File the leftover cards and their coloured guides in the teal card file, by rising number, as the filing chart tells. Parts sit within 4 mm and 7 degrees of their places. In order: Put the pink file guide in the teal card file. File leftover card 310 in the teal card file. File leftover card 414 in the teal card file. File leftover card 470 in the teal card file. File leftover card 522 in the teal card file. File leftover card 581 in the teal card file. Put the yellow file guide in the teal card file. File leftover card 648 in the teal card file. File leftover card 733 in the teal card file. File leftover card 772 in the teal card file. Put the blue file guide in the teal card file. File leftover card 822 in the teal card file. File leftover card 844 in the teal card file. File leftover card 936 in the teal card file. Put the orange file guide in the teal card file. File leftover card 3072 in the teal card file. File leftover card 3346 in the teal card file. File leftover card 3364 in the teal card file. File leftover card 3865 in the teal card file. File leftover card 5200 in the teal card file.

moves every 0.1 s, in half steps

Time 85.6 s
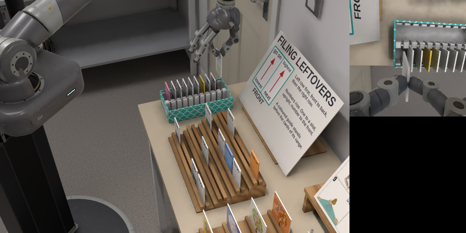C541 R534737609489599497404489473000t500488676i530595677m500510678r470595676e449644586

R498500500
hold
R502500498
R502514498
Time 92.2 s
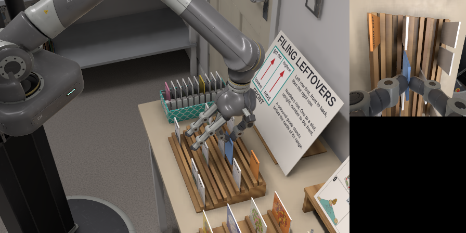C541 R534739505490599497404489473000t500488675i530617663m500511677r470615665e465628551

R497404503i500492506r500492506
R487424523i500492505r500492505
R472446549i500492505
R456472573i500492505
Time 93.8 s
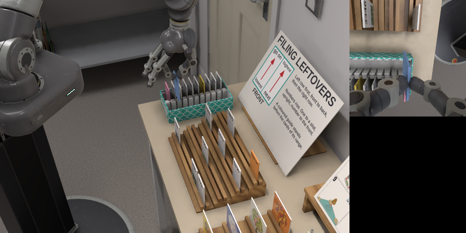C541 R494734574490599497404490473000t500489675i530595675m500511677r470598675e420610583

R462520561
R477520538
R490516519e500500500
R495508507
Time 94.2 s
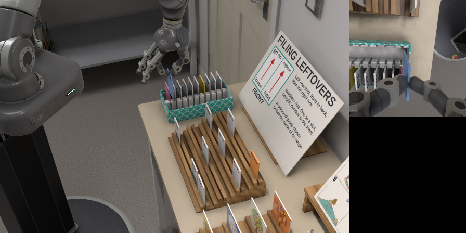C541 R490737582490599497404489473000t500489675i530595675m500511677r470598675e416611586

hold
hold
hold
R504514499
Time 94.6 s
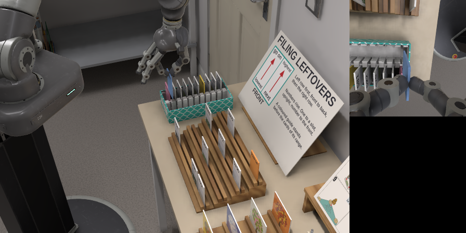C541 R490738582490599497404489473000t500489675i530595675m500511677r470598675e416611586

R504528499
R502542500
R500548500
R500540500
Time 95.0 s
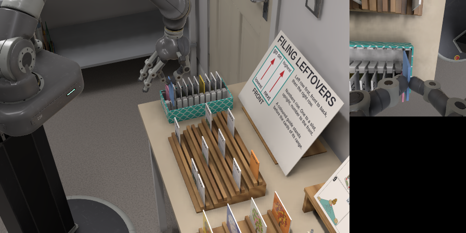C541 R490747582490599497404489473000t500489675i530595675m500511677r470598675e420616588

R498528500
R501518496
R502514489
R501516494
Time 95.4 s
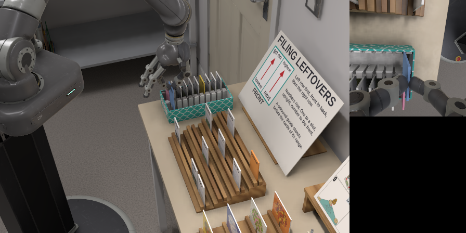C541 R491752581490599497404489473000t500489675i530595675m500511677r470598675e422618589

R500524500
R498538502
R498548502
R500540500
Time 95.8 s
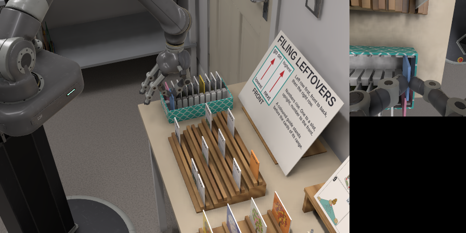C541 R490761581489599497404489473000t500489675i530595675m500511677r470598675e425623591

R500526500
R500512500
hold
hold
hold
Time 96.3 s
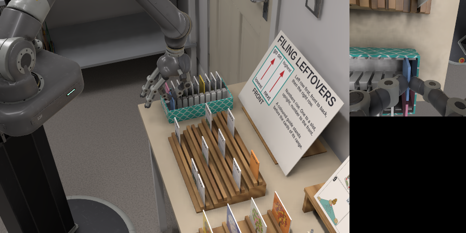C541 R490763581490599497404489473000t500488675i530595675m500511677r470598675e427626592

Rt500504498m500493497
Rt500499500m500499500
R502496502t500498500m500501500
R502490502t500498500m500503500
R502474500t500497500m500504500
R501458494t500496500i500502499m500504500r500502499
